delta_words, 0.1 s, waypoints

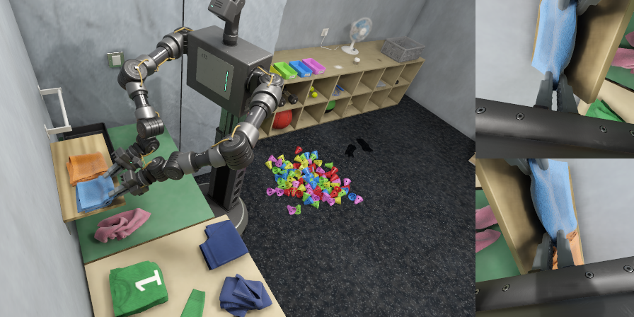R -382 956 812, -67 52 -52, -46 -85 -25, 8. L -335 959 725, -81 52 -27, 46 85 25, 8. Base. Camera 2058, 10 69 72, 99 -15 0

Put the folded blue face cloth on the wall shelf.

R right 3 down 11 away 2 tipleft 1 close 4 L right 3 down 11 away 2 tipnear 1 tipleft 1 close 3 B500500501
